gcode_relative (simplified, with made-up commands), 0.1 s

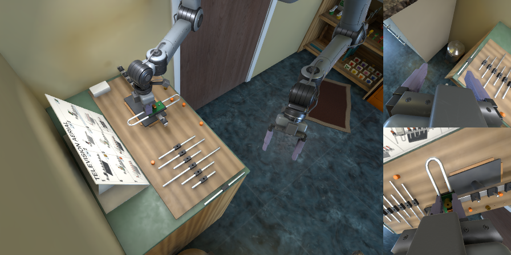R 423 -242 140, 0 0 -100, -53 -85 0, 25. L 372 297 207, 63 11 -76, 17 -98 0, 94. Base. Camera 881 197 967, -48 -24 -84, -50 87 4

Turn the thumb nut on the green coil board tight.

T1 G91 G1 X-0.2 Y1.5 Z0.0 A0.0 B0.0 C11.3 S25.3
